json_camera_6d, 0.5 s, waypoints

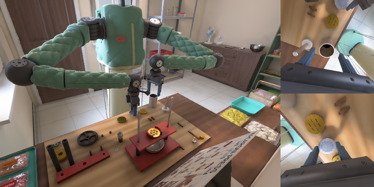R -42 111 885, -3 87 49, 27 47 -84, 54. L 90 -9 946, -3 88 48, -71 -36 60, 75. Base. Camera 571, 3 -87 -49
{"right": {"position": [-0.042, 0.111, 0.885], "rotation": [0.962, -0.109, 0.251, 0.272, 0.474, -0.837], "gripper": 0.054}, "left": {"position": [0.090, -0.009, 0.946], "rotation": [-0.701, 0.324, -0.635, -0.713, -0.359, 0.603], "gripper": 0.075}, "base": [0.000, 0.000, 0.000]}

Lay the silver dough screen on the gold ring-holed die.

{"right": {"position": [-0.007, 0.088, 0.778], "rotation": [0.958, -0.116, 0.263, 0.286, 0.474, -0.833], "gripper": 0.052}, "left": {"position": [0.090, -0.009, 0.946], "rotation": [-0.701, 0.323, -0.636, -0.713, -0.359, 0.603], "gripper": 0.075}, "base": [0.000, 0.000, 0.000]}
